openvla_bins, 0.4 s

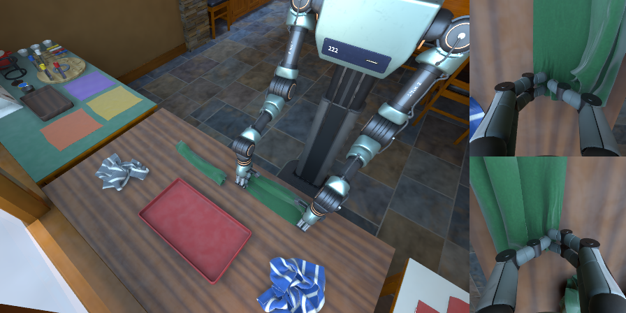R 50 124 1087, 6 69 72, -62 60 -51, 0, tips 0 -4 140, 12 7 143, -12 8 143. L 281 276 966, -13 57 81, 62 -59 52, 0, tips 0 8 141, 12 -9 144, -12 -9 143. Base. Camera 1724, 0 -62 -78

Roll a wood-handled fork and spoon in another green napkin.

129 126 129 128 128 128 26 128 121 131 128 133 130 128 132 130 129 126 129 129 127 129 26 128 133 130 128 124 129 128 124 129 128 128 128
